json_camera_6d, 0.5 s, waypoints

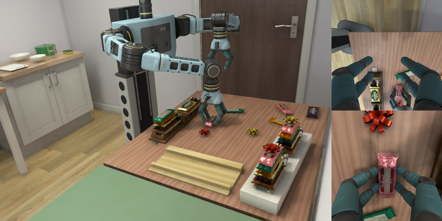R 197 38 1165, 9 91 41, -85 -15 51, 30, tips 19 -22 131, 19 25 131, -19 24 131, -19 -23 131. L 264 -216 1338, 8 91 41, 84 16 -52, 53, tips 18 34 131, 19 -35 131, -19 -35 131, -19 34 131. Base. Camera 544, -8 -91 -41
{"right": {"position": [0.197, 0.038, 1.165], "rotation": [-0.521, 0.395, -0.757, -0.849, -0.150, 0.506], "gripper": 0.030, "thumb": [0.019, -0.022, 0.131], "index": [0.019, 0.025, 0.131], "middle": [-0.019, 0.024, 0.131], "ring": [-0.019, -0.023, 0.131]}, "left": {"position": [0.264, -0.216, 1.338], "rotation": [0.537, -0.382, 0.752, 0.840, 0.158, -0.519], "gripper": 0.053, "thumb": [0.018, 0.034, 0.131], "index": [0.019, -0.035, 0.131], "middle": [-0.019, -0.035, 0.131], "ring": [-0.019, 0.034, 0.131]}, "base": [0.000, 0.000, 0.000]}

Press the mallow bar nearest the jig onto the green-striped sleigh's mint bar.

{"right": {"position": [0.131, -0.021, 1.116], "rotation": [-0.522, 0.388, -0.759, -0.849, -0.153, 0.506], "gripper": 0.016, "thumb": [0.019, -0.014, 0.128], "index": [0.019, 0.010, 0.127], "middle": [-0.019, 0.008, 0.127], "ring": [-0.019, -0.009, 0.127]}, "left": {"position": [0.264, -0.216, 1.338], "rotation": [0.528, -0.390, 0.754, 0.845, 0.153, -0.512], "gripper": 0.053, "thumb": [0.019, 0.034, 0.131], "index": [0.019, -0.035, 0.131], "middle": [-0.019, -0.035, 0.131], "ring": [-0.019, 0.035, 0.131]}, "base": [0.000, 0.000, 0.000]}
